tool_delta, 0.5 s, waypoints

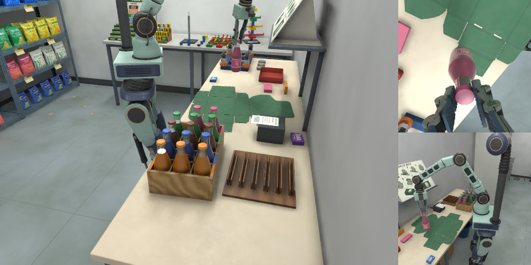R 207 351 1549, -11 98 18, -84 0 -55, 26. Base. Camera 655, 0 52 86, 100 0 0

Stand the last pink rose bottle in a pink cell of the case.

R596670471500500504488 B500500500
